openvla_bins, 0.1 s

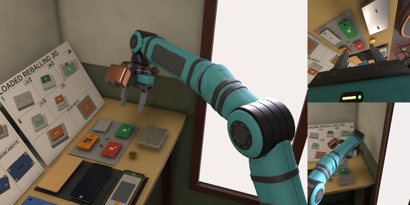R -79 12 1231, -21 96 19, 86 28 -44, 63. Camera 800, 1 -85 -53

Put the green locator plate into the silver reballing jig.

124 140 137 126 119 125 147
